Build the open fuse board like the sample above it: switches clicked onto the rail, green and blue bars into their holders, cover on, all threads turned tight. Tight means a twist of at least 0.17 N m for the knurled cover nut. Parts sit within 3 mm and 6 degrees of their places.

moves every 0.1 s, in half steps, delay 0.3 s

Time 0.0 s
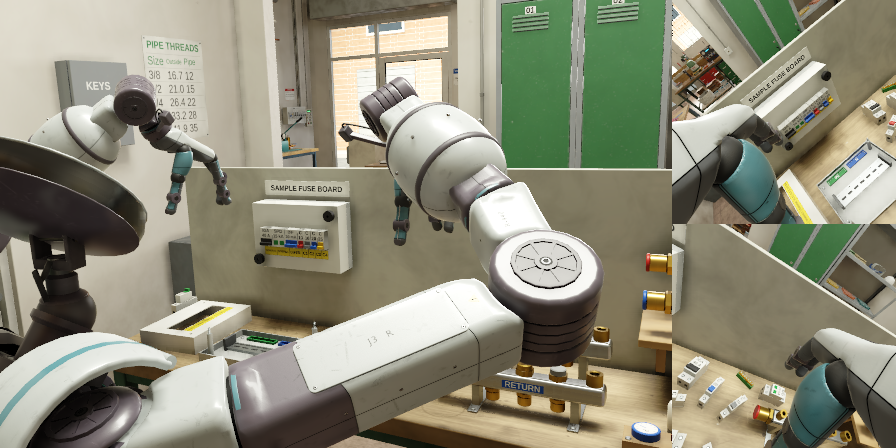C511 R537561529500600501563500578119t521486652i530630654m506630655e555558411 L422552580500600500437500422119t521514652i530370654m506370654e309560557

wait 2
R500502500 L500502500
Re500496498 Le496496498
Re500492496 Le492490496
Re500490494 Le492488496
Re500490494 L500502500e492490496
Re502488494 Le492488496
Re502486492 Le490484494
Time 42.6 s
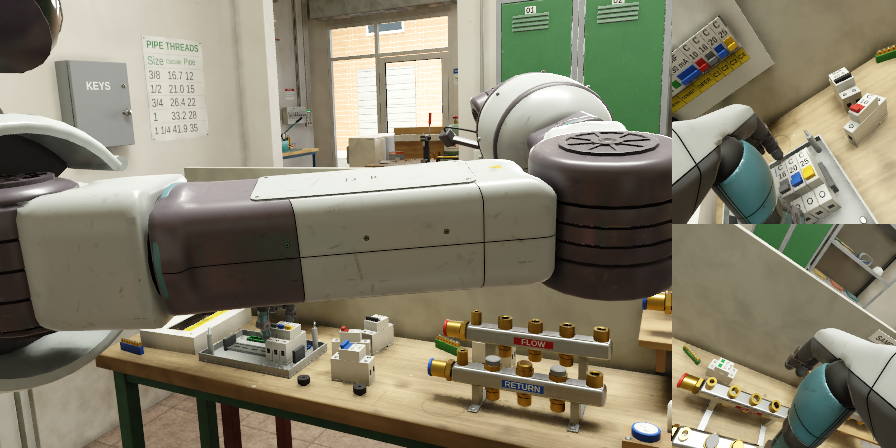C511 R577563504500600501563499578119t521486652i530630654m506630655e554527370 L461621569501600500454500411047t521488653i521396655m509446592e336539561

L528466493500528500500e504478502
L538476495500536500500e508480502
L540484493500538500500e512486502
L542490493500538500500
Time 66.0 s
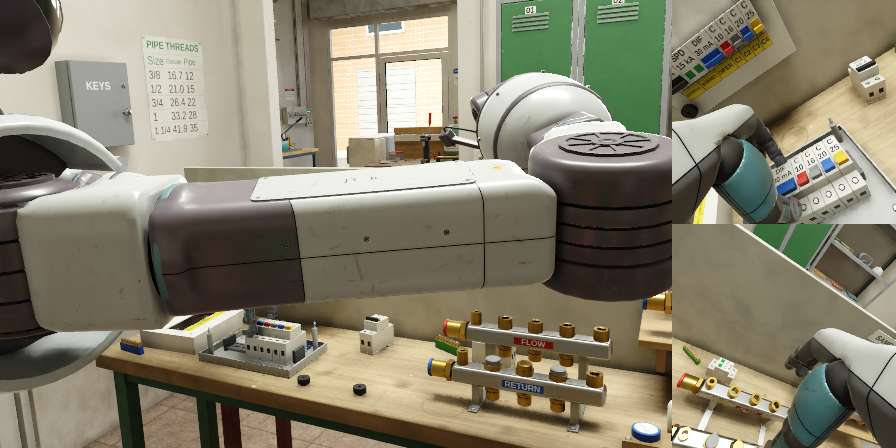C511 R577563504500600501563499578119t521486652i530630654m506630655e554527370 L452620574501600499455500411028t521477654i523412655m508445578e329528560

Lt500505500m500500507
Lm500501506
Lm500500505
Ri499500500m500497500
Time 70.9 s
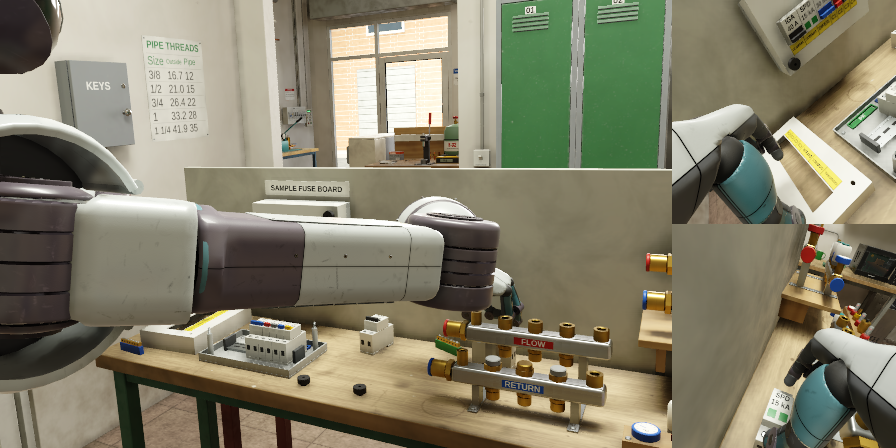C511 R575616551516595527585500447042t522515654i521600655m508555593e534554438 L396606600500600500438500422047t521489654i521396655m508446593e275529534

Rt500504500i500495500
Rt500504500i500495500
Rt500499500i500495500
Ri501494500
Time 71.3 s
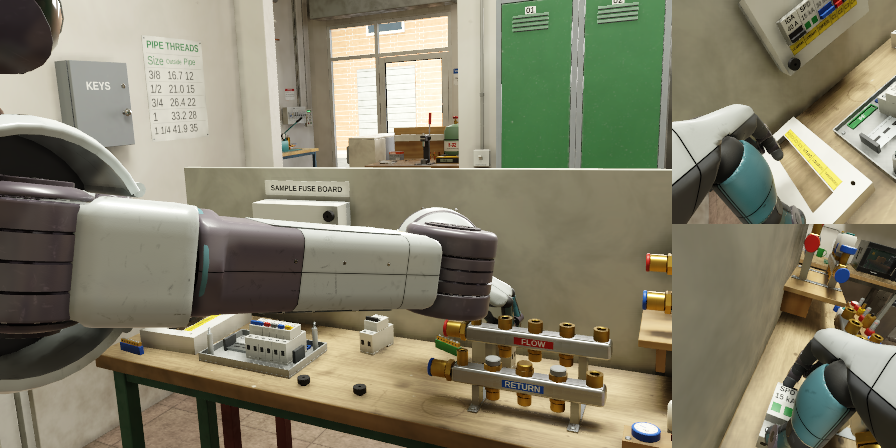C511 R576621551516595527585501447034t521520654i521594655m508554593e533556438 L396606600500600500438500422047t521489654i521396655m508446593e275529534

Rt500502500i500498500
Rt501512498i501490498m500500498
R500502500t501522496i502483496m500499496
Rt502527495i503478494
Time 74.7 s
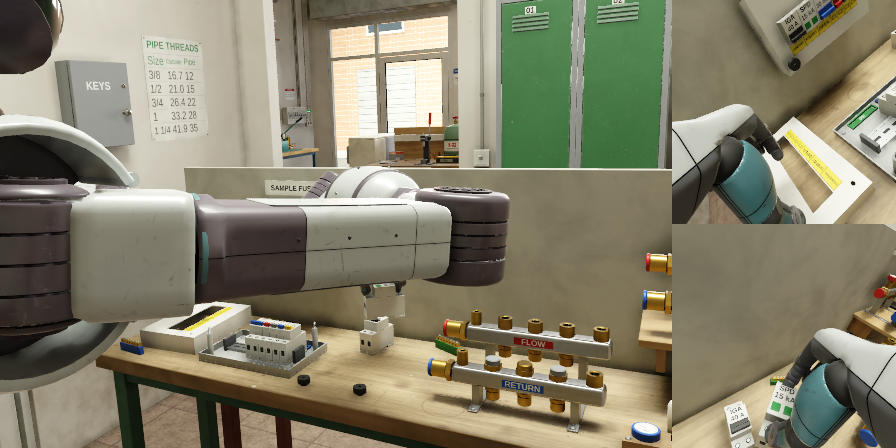C511 R518597563495595531599501516030t522521654i522587655m509556578e537545436 L396606600500600500438500422047t521489654i521396655m508446593e275529534

R399488521500464502500e485498524
R397490523500462502500e481498529
R397490523502462502500e479498531
R397494523502462502500e477500531
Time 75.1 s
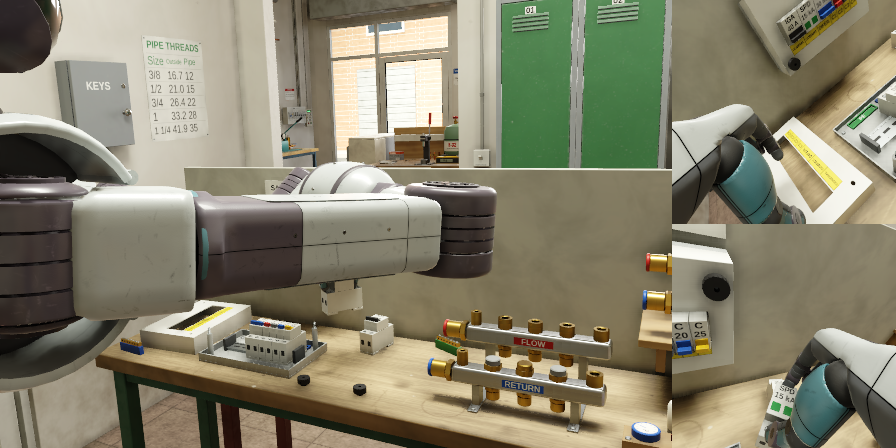C511 R495594568487595528591500542030t522521654i522587655m509556578e534543441 L396606600500600500438500422047t521489654i521396655m508446593e275529534

R397498523500462502500e473504535
R397498523500464502500e469502537
R397508523500464502500e467508537
R399514523502464502500e465510537
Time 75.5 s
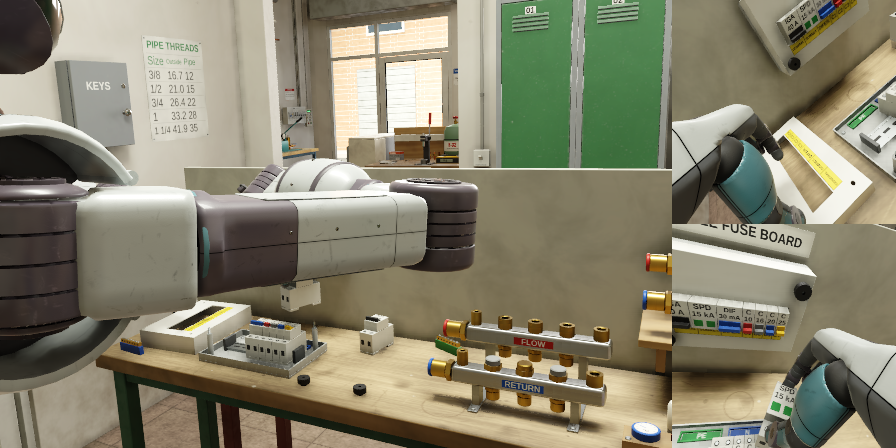C511 R473593573479595524576501565030t522521654i522587655m509556578e529543447 L396606600500600500438500422047t521489654i521396655m508446593e275529534

R419530519502470500500
R444548512500480500500
R472562505500490502500
R492568502e494540498
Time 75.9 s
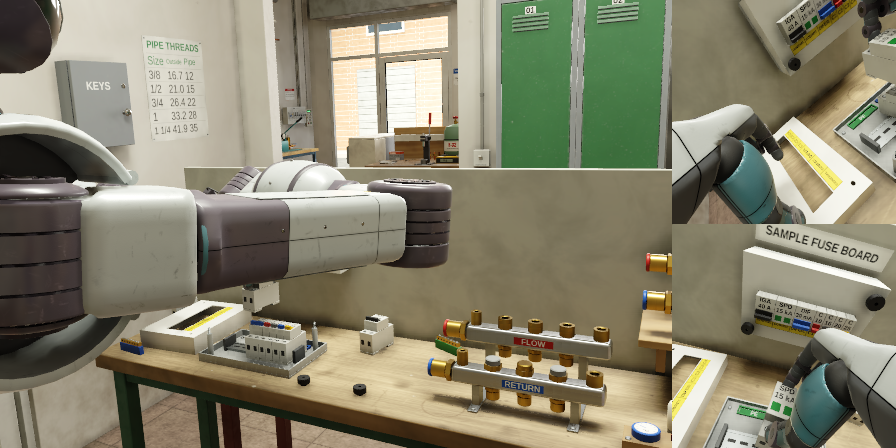C511 R451594578473595517556501583030t522521654i522587655m509556578e522544456 L396606600500600500438500422047t521489654i521396655m508446593e275529534

R502560500e498532496
R502548498e498526496
R500528500e498516496
R500512500
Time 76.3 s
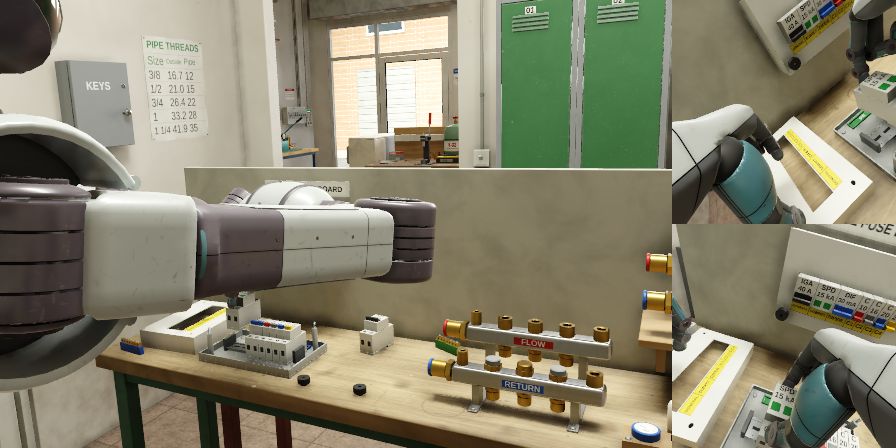C511 R443606580472595514547501588030t522521654i522587655m509556578e518551458 L396606600500600500438500422047t521489654i521396655m508446593e275529534

hold
hold
R508506496502500500500
R516514493504502498500
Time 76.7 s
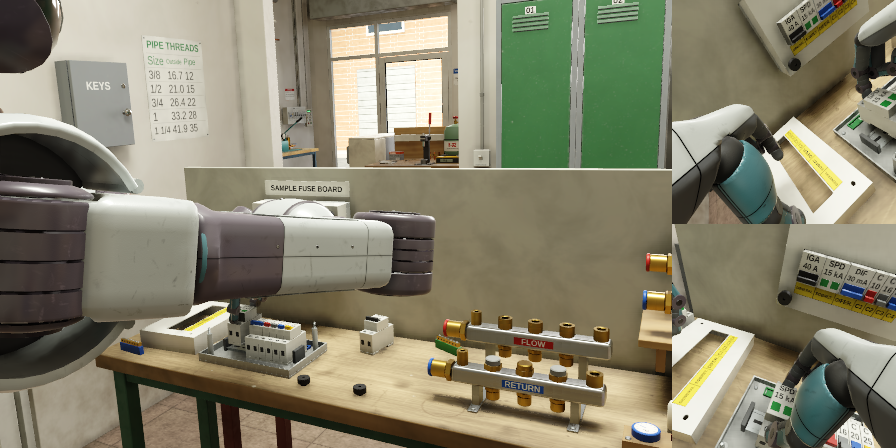C511 R443613580471595514547501588030t522521654i522587655m509556578e518555458 L396606600500600500438500422047t521489654i521396655m508446593e275529534

R514520494
R508518496
R504518498t502527494
R500518500
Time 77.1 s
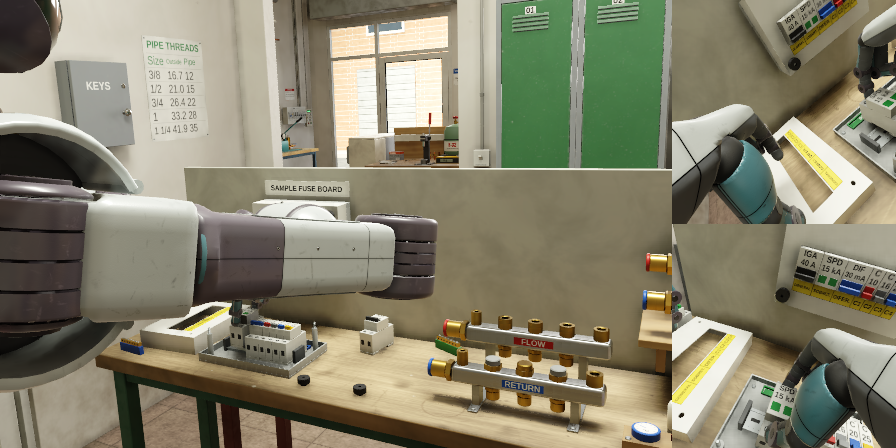C511 R444615579472595515548500588030t522521654i522587655m509556578e519556456 L396606600500600500438500422047t521489654i521396655m508446593e275529534

R498516500
R500524500
R498532502e496512502
R498534500e496514502
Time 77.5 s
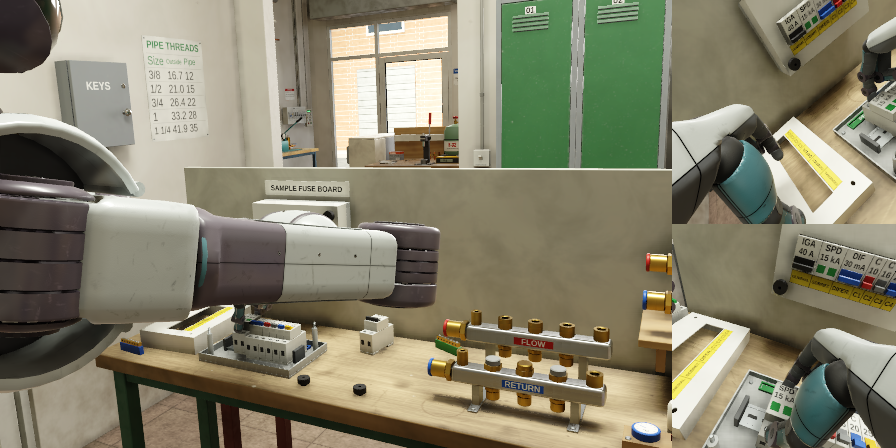C511 R445618579472595516548499588030t522521654i522587655m509556578e519558456 L396606600500600500438500422047t521489654i521396655m508446593e275529534

R496534498e496516500
R496532498e498516498
R498522498e500510498
R500512498e502504498
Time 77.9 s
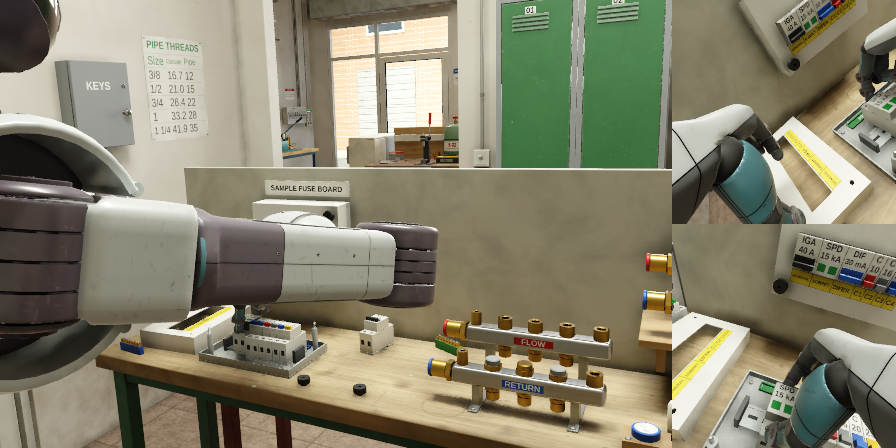C511 R445619579472595517548499588030t522521654i522588654m509556578e519558456 L396606600500600500438500422047t521489654i521396655m508446593e275529534

R500502498e504498498
R502492496e504494498
Re502496498
R502492498
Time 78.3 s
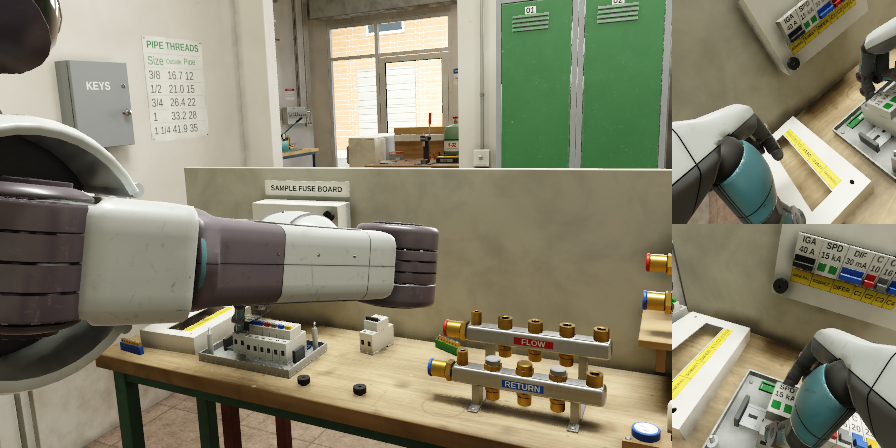C511 R445619579472595516548499588030t522521654i522588654m509556578e519558456 L395606600500600500438500422047t521489654i521396655m508446593e275529534

hold
hold
Rt501521496i503482496
Rt500507499i501494499
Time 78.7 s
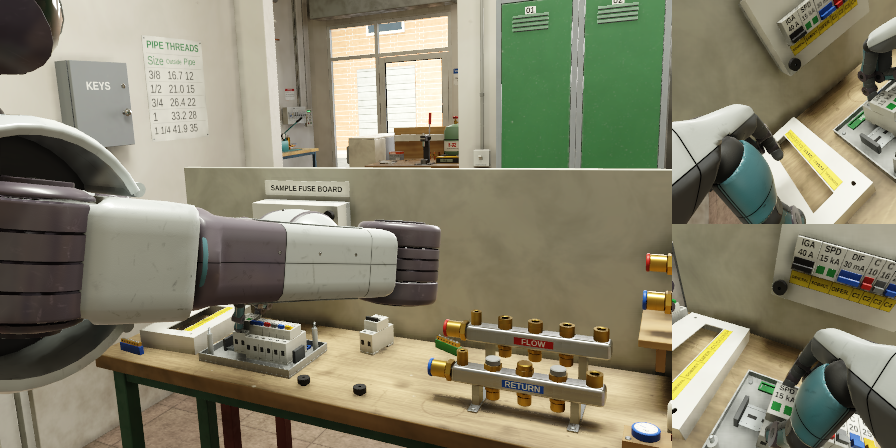C511 R445618578472595516548499588030t522521654i522588655m509556578e519558456 L396606600500600500438500422047t521489654i521396655m508446593e275529534

Rt500499500i500501500
hold
R500500500t500499500i500501500
Rt500498500i500501500
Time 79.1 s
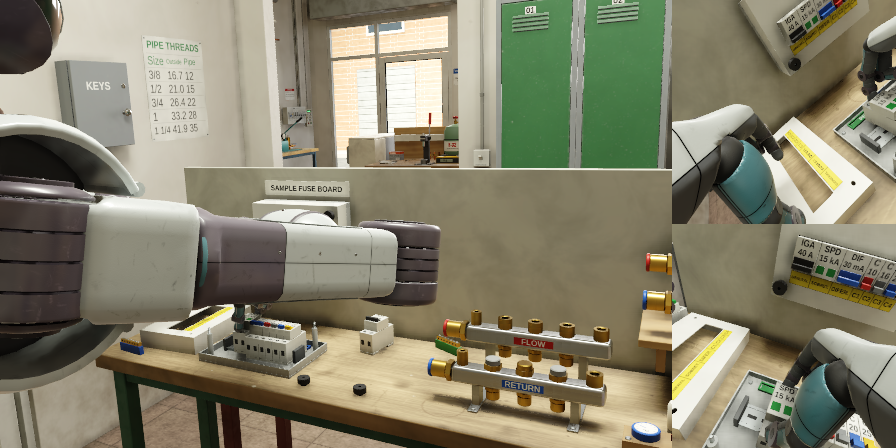C511 R446618578472595516548499588031t522521654i523588655m509556578e519558456 L396606600500600500438500422047t521489654i521396655m508446593e275529534

Rt500496500i499503500
Rt500495500i499508500m500499504
Rt500493500i499513500m500499507
Rt500493499i500516499m500501508
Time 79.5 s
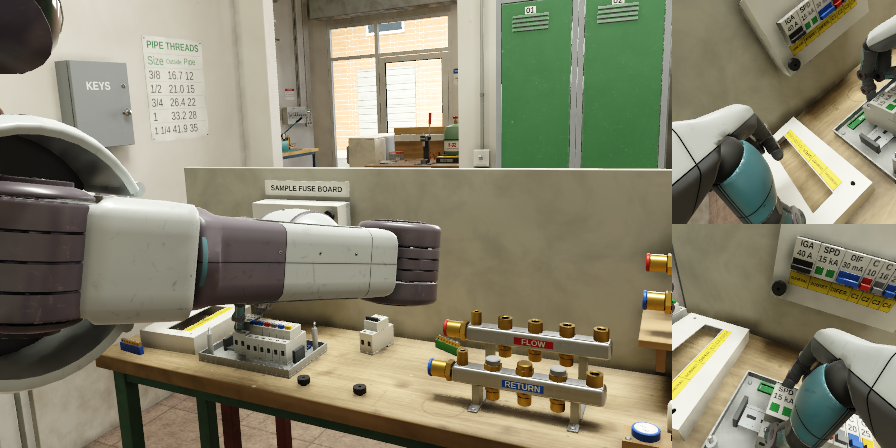C511 R446618578472595516548499588033t522520654i522590655m509556578e519558456 L396606600500600500438500422047t521489654i521396655m508446593e275529534

Rt499496500i500513499m500500507
Ri500504500m500500507
Ri500497500m500499505
Rm500499504
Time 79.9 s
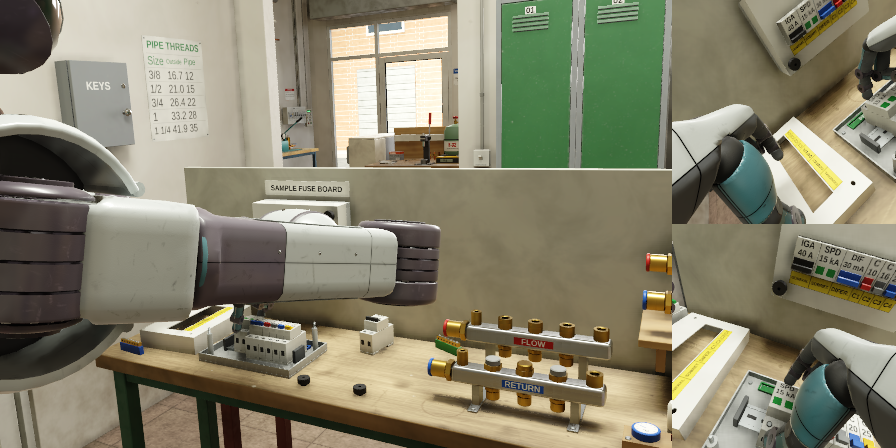C511 R446618578472595516548499588046t522513653i521603655m509555585e519558456 L396606600500600500438500422047t521489654i521396655m508446593e275529534

hold
hold
hold
hold
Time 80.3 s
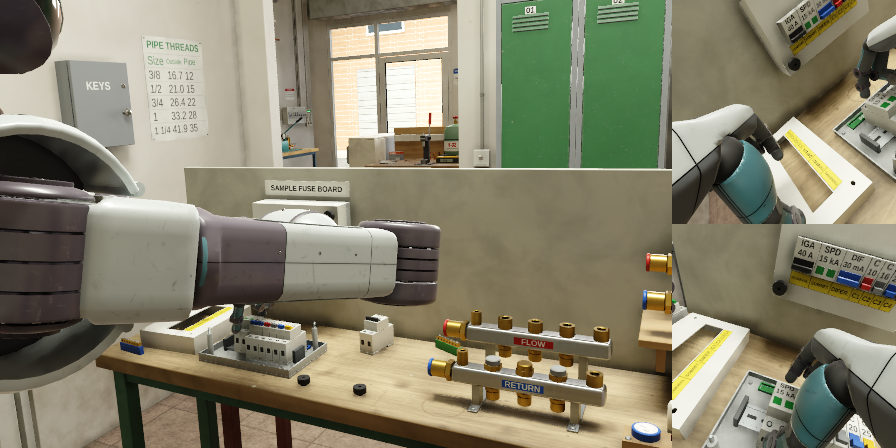C511 R446618578472595516548499588049t521511654i521606654m509555591e519558456 L396606600500600500438500422047t521489654i521396655m508446593e275529534

R500484500
R500466500
R498454500498500494500e498462512
R496456500492500486500
R492470500487498478500
R490492500485498474500
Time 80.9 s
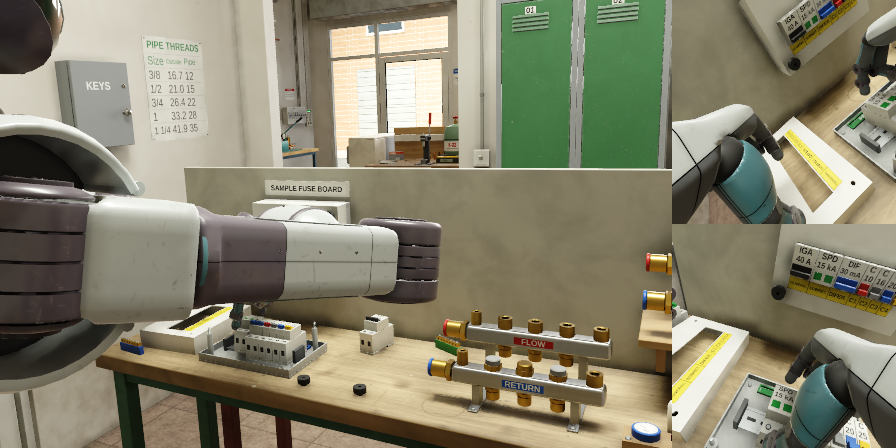C511 R446616579472595516548499588048t521511654i521605654m509554593e520556456 L396606600500600500438500422047t521489654i521396655m508446593e275529534

R490504502485498474500
R492506502487500478500
R496508500489500482500e473476527
R498506500494500488500e481480519
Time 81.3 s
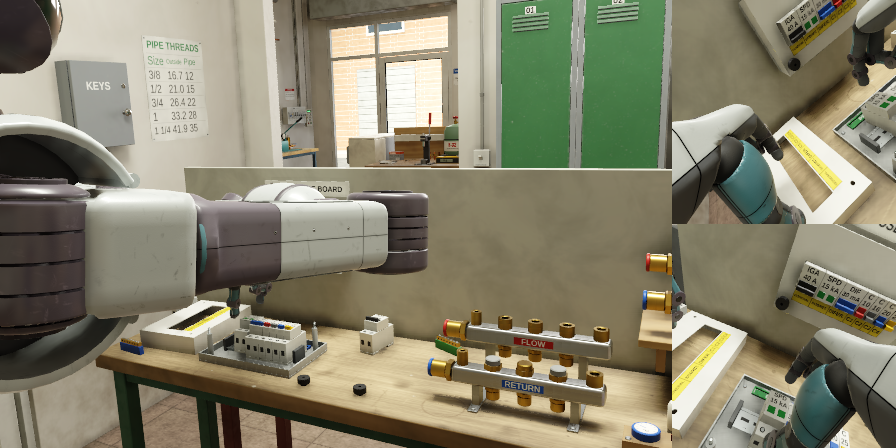C511 R445609578485599509547499588048t521511654i521605654m509554593e515547462 L396606600500600500438500422047t521489654i521396655m508446593e275529534

R498502500496498494500
hold
hold
hold
